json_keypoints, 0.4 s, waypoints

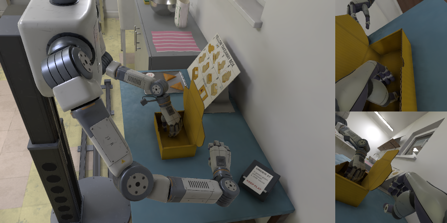R 539 -183 929, 12 69 -71, 13 70 71, 28, tips 15 25 124, 21 68 125, 4 68 125, -13 69 121, -27 71 109. L 412 54 818, 1 -1 -100, -50 87 -1, 26, tips 15 -26 125, 21 -67 126, 4 -67 125, -12 -67 122, -28 -69 109. Base. Camera 196 -828 1761, 17 73 -67, 99 -15 8
{"right": {"points": [524.2, -265.8, 1013.6, 536.2, -199.2, 911.7, 542.2, -165.8, 945.5], "thumb": [14.9, 25.5, 124.3], "index": [20.7, 68.4, 125.1], "middle": [3.7, 68.4, 125.0], "ring": [-12.6, 69.0, 121.5], "little": [-27.3, 71.2, 109.4]}, "left": {"points": [410.5, 55.0, 938.4, 400.5, 73.8, 818.1, 423.1, 34.2, 818.7], "thumb": [14.9, -26.2, 125.0], "index": [21.1, -66.9, 125.7], "middle": [3.8, -66.7, 125.2], "ring": [-11.9, -66.8, 121.7], "little": [-27.5, -69.5, 109.2]}, "base": [0.0, 0.0, 0.000]}

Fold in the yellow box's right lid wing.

{"right": {"points": [492.8, -235.2, 1011.2, 504.4, -169.1, 908.9, 510.7, -135.6, 942.4], "thumb": [15.4, 24.7, 123.6], "middle": [3.8, 67.8, 125.0], "little": [-27.3, 71.3, 109.4]}, "left": {"points": [409.8, 56.4, 928.1, 400.5, 73.1, 807.7, 421.4, 36.1, 808.5], "thumb": [14.9, -30.2, 125.2], "index": [21.2, -66.8, 124.9], "middle": [3.8, -66.3, 124.5], "little": [-27.0, -69.5, 109.2]}, "base": [0.0, -0.2, 0.000]}
